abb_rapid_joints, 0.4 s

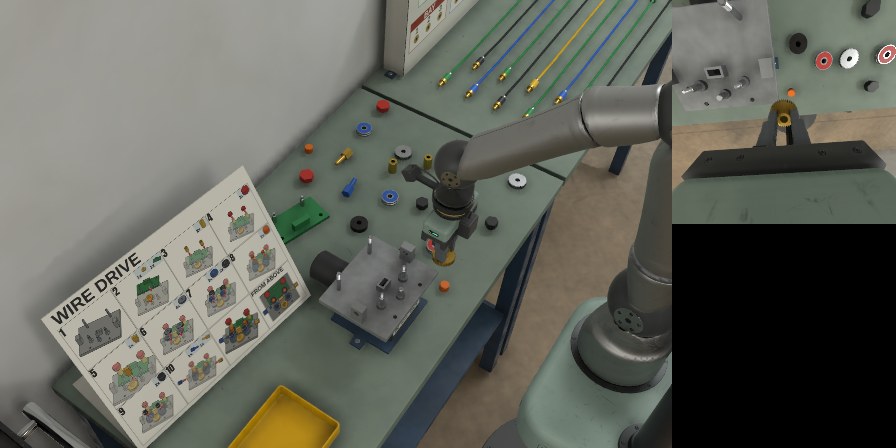R joints 9 2 18 132 -2 46 10, 374 46 143, 0 -1 -100, -1 -100 1, 18. Torso joints 481. Base. Camera 46 836 1249, 37 -51 -78, -82 -57 -1
MoveAbsJ [9.3,2.4,17.8,131.7,-1.6,46.1,10.2], vmax, fine, tool0;
g_MoveTo 18.3;
Set_torso [480.5];
Set_base [0.0,0.0,0.0];

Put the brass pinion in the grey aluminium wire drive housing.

MoveAbsJ [0.8,8.2,23.1,122.4,-4.3,50.3,25.4], vmax, fine, tool0;
g_MoveTo 0.0;
